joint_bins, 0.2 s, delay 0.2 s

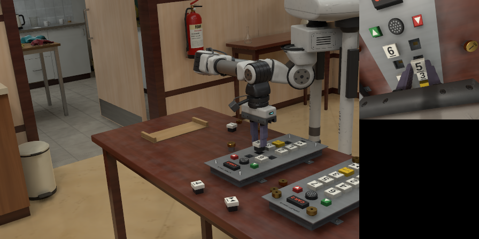R joints 6 101 -82 119 -76 92 -95, 479 341 71, 0 -1 -100, 49 -87 1, 29. Torso joints 570. Base. Camera 781 1646 585, -4 -95 -30, -99 7 -8

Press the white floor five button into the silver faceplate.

128 126 125 129 125 126 128 44 128 128 128 128
